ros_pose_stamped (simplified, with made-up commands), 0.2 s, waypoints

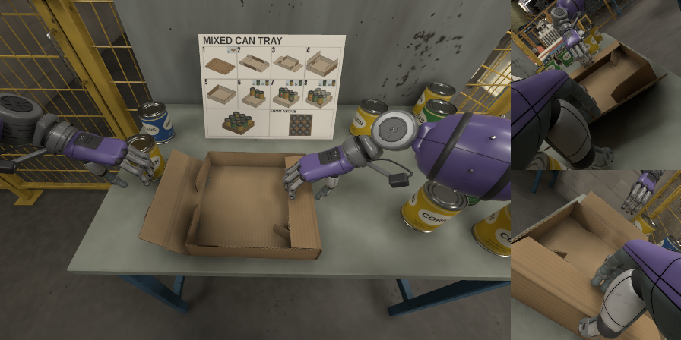R 438 -114 914, 1 12 -99, 1 99 12, 47, tips 15 16 124, 21 77 125, 4 78 125, -12 79 122. L 448 283 945, 0 -26 -97, 0 97 -26, 46, tips 15 -16 124, 21 -78 126, 4 -78 125, -13 -79 121. Base. Head 1 50. Camera 144 2 1351, 64 1 -77, 1 -100 0
right_pose: {position: {x: 0.4382, y: -0.1141, z: 0.9140}, orientation: {x: 0.004, y: 0.998, z: 0.059, w: 0.007}}
right_gripper: {position: 0.0468}
right_thumb: {thumb_x: 0.0147, thumb_y: 0.0157, thumb_z: 0.1244}
right_index: {index_x: 0.0206, index_y: 0.0773, index_z: 0.1249}
right_middle: {middle_x: 0.0038, middle_y: 0.0776, middle_z: 0.1252}
right_ring: {ring_x: -0.0124, ring_y: 0.0786, ring_z: 0.1216}
left_pose: {position: {x: 0.4476, y: 0.2829, z: 0.9452}, orientation: {x: -0.001, y: 0.991, z: -0.132, w: 0.002}}
left_gripper: {position: 0.0464}
left_thumb: {thumb_x: 0.0150, thumb_y: -0.0163, thumb_z: 0.1240}
left_index: {index_x: 0.0207, index_y: -0.0777, index_z: 0.1256}
left_middle: {middle_x: 0.0039, middle_y: -0.0775, middle_z: 0.1252}
left_ring: {ring_x: -0.0126, ring_y: -0.0785, ring_z: 0.1215}
base: {forward: 0.0000, left: 0.0000, turn_left: 0.000}
head: {pan: 0.012, tilt: 0.873}

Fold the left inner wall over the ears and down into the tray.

right_pose: {position: {x: 0.4389, y: -0.1192, z: 0.9034}, orientation: {x: 0.006, y: 0.999, z: 0.045, w: 0.002}}
right_gripper: {position: 0.0451}
right_thumb: {thumb_x: 0.0146, thumb_y: 0.0161, thumb_z: 0.1244}
right_middle: {middle_x: 0.0038, middle_y: 0.0749, middle_z: 0.1263}
right_ring: {ring_x: -0.0124, ring_y: 0.0784, ring_z: 0.1215}
left_pose: {position: {x: 0.4460, y: 0.2867, z: 0.9160}, orientation: {x: 0.010, y: 0.991, z: -0.132, w: 0.000}}
left_gripper: {position: 0.0466}
left_thumb: {thumb_x: 0.0150, thumb_y: -0.0157, thumb_z: 0.1241}
left_index: {index_x: 0.0207, index_y: -0.0775, index_z: 0.1255}
left_middle: {middle_x: 0.0039, middle_y: -0.0777, middle_z: 0.1249}
left_ring: {ring_x: -0.0126, ring_y: -0.0785, ring_z: 0.1219}
